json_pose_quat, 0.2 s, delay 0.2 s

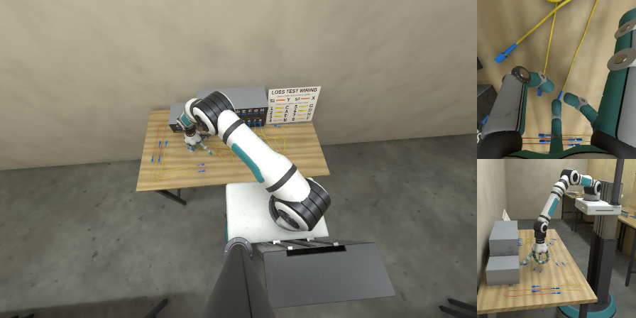R 535 419 35, 1 2 -100, -57 82 1, 24, tips 0 -20 133, 113 -37 129, 12 16 133, -12 16 133, -127 -24 116. Base. Camera 1 186 950, 41 -3 -91, -8 -100 0
{"arm": {"position": [0.535, 0.419, 0.035], "rotation": [0.007, -0.296, 0.955, 0.006], "gripper": 0.024, "thumb": [0.000, -0.020, 0.133], "index": [0.113, -0.037, 0.129], "middle": [0.012, 0.016, 0.133], "ring": [-0.012, 0.016, 0.133], "little": [-0.127, -0.024, 0.116]}, "base": [0.000, 0.000, 0.000]}

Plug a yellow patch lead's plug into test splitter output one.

{"arm": {"position": [0.543, 0.431, 0.037], "rotation": [0.005, -0.448, 0.894, 0.002], "thumb": [0.000, -0.020, 0.132], "index": [0.113, -0.036, 0.129], "ring": [-0.012, 0.017, 0.132], "little": [-0.115, -0.036, 0.127]}, "base": [0.000, 0.000, -0.002]}
